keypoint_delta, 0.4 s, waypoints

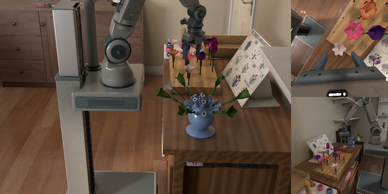R 225 677 1796, -5 100 8, 78 -1 63, 77. Base. Camera 889, 0 45 89, 100 0 0

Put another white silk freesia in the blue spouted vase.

R500579497485496523495497510 B500500500
